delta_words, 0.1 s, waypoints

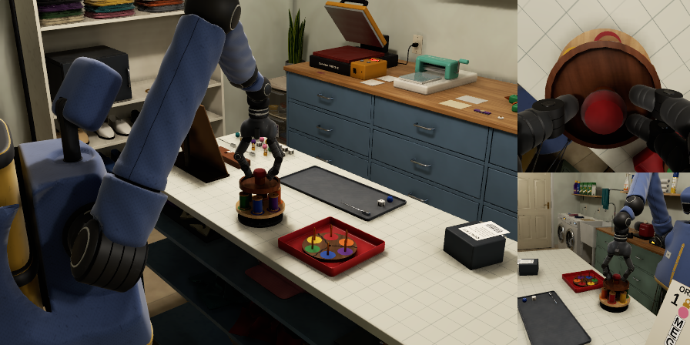R -10 742 1795, 0 100 -1, 99 0 -13, 46, tips 0 -35 177, 15 33 178, -15 33 178. Camera 899, -1 38 92, 100 2 0

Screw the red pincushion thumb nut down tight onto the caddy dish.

R left 1 up 1 ccw 17 close 12t500506500i500495500m500495500
